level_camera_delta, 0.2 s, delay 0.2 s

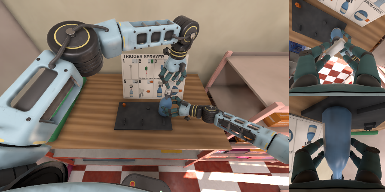R 131 534 377, -81 33 48, -51 0 -86, 56, tips 19 -36 130, 19 37 131, -19 37 131, -19 -37 131. L 123 356 382, 0 100 0, 92 0 40, 34, tips 19 25 131, 19 -25 130, -19 -25 131, -19 24 130. Head 12 50. Camera 627, 0 77 64, 100 0 0

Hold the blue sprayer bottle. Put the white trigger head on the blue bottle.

R500500500500500500485t500532491i500450478m501450477r500550478 L500500500500380500502t500500500i500498501m500500500r500502501
